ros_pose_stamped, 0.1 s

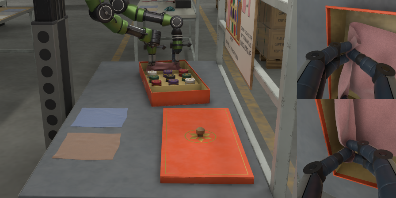R 395 206 871, -10 38 -92, 22 -89 -40, 0, tips 0 1 142, 12 8 147, -12 13 143. L 541 242 871, -10 39 -92, 22 -89 -40, 0, tips 0 9 145, 12 0 146, -12 0 146. Base. Camera 672 -2089 1480, -12 93 -34, 99 12 -2
right_pose: {position: {x: 0.3950, y: 0.2057, z: 0.8715}, orientation: {x: -0.972, y: -0.120, z: 0.027, w: 0.200}}
right_gripper: {position: 0.0000}
right_thumb: {thumb_x: 0.0000, thumb_y: 0.0007, thumb_z: 0.1424}
right_index: {index_x: 0.0115, index_y: 0.0081, index_z: 0.1473}
right_middle: {middle_x: -0.0115, middle_y: 0.0130, middle_z: 0.1429}
left_pose: {position: {x: 0.5405, y: 0.2419, z: 0.8713}, orientation: {x: -0.972, y: -0.116, z: 0.025, w: 0.202}}
left_gripper: {position: 0.0000}
left_thumb: {thumb_x: 0.0000, thumb_y: 0.0093, thumb_z: 0.1451}
left_index: {index_x: 0.0115, index_y: 0.0000, index_z: 0.1459}
left_middle: {middle_x: -0.0115, middle_y: -0.0004, middle_z: 0.1465}
base: {forward: 0.0000, left: 0.0000, turn_left: 0.000}

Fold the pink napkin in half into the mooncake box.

right_pose: {position: {x: 0.3968, y: 0.1982, z: 0.8624}, orientation: {x: -0.977, y: -0.121, z: 0.024, w: 0.175}}
right_thumb: {thumb_x: 0.0000, thumb_y: 0.0195, thumb_z: 0.1299}
right_index: {index_x: 0.0115, index_y: -0.0150, index_z: 0.1358}
right_middle: {middle_x: -0.0115, middle_y: 0.0053, middle_z: 0.1398}
left_pose: {position: {x: 0.5431, y: 0.2335, z: 0.8621}, orientation: {x: -0.977, y: -0.117, z: 0.023, w: 0.177}}
left_gripper: {position: 0.0001}
left_thumb: {thumb_x: 0.0000, thumb_y: -0.0156, thumb_z: 0.1307}
left_index: {index_x: 0.0115, index_y: 0.0187, index_z: 0.1354}
left_middle: {middle_x: -0.0115, middle_y: 0.0195, middle_z: 0.1353}
base: {forward: 0.0000, left: 0.0001, turn_left: 0.000}
